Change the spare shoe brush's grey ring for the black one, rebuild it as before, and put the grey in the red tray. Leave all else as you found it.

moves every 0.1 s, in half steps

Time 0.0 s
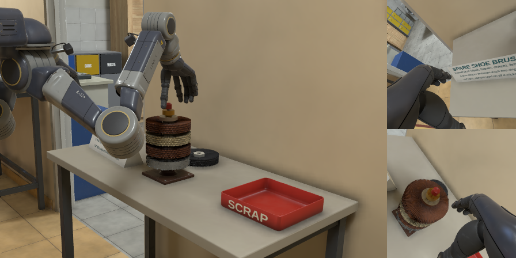C514 R486555553500600500541500591096t515488623i521606624m504606625r487607622l472604602e460559479 L395564610500600500459500409096t515512623i521394624m504394625r487393622l472396602e367566536

R497498499 L497498499
R497494499 L497494499
R497480499e500484500 L497482499e500482500
R497464499e498466501 L497466499e499466498
R497452499e500456500 L496454498e500456500
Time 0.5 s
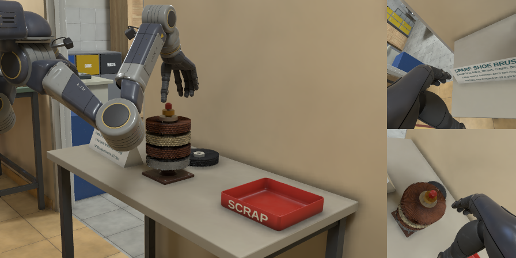C514 R486549553500600500541500591096t515488623i521606624m504606625r487607622l472604602e461555479 L395558611500600500459500409096t515512623i521394624m504394625r487393622l472396602e367562536

R496446498e504452502 L496446498e504452502
R497448499e503454501 L497448499e504452502
R497456499e500458500 L497456499e500456500
R497458499e499460498 L497460499e499460498
R496458498e500460500 L497458499e500460500
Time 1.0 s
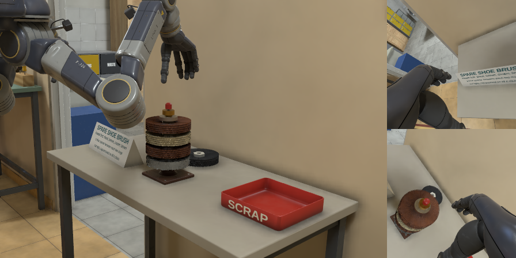C514 R486536553500600500541500591096t515488623i521606624m504606625r487607622l472604602e461542479 L395545610500600500459500409096t515512623i521394624m504394625r487393622l472396602e368549536

R496462498e497464499 L497464499e497464499
R497476499e495476499 L497478499e494474497
hold
hold
L497498499
